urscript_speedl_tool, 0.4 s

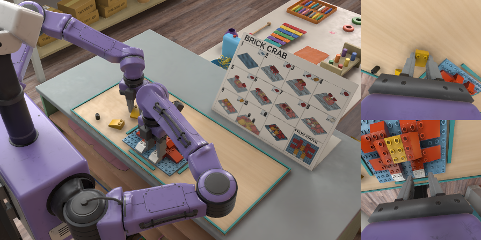R -76 937 866, 0 100 0, 73 0 -69, 38. L -154 970 1089, 0 100 0, 95 0 -32, 30. Base. Camera 1004, 0 68 73, 100 0 0

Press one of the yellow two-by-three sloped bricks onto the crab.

speedl(in_tool([0.001, 0.201, -0.124, 0.00, 0.01, 0.00]), a=5) # right
rq_move(91) # right
speedl(in_tool([-0.144, 0.111, -0.104, -0.01, 0.01, 0.47]), a=5) # left
rq_move(255) # left
set_base([0.000, 0.000, 0.000])
